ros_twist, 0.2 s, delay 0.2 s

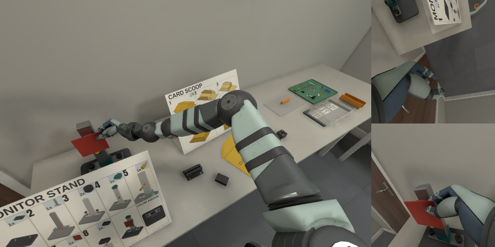R 603 108 232, -3 94 -33, 100 5 6, 0, tips 12 34 105, 20 45 105, 6 44 105, -8 36 46. L 441 512 352, -46 74 -49, -41 31 86, 17, tips 12 -19 105, 13 -60 105, 6 -37 62, -8 -34 55. Base. Head -23 46. Camera 130 -30 693, 64 -27 -72, -39 -92 0

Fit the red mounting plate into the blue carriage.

right_twist: {linear: {x: -0.001, y: -0.001, z: -0.007}, angular: {x: 0.00, y: 0.00, z: 0.00}}
right_gripper: {position: 0.000}
right_thumb: {thumb_x: 0.000, thumb_y: 0.000, thumb_z: 0.000}
right_index: {index_x: 0.000, index_y: 0.000, index_z: 0.000}
right_middle: {middle_x: 0.000, middle_y: 0.000, middle_z: 0.000}
right_ring: {ring_x: 0.000, ring_y: 0.000, ring_z: 0.000}
left_twist: {linear: {x: 0.000, y: 0.000, z: 0.000}, angular: {x: 0.00, y: 0.00, z: 0.00}}
left_gripper: {position: 0.017}
left_thumb: {thumb_x: 0.000, thumb_y: 0.000, thumb_z: 0.000}
left_index: {index_x: 0.000, index_y: 0.000, index_z: 0.000}
left_middle: {middle_x: 0.000, middle_y: 0.000, middle_z: 0.000}
left_ring: {ring_x: 0.000, ring_y: 0.000, ring_z: 0.000}
cmd_vel: {linear: {x: 0.000, y: 0.000}, angular: {z: 0.00}}
head: {pan: 0.00, tilt: 0.00}
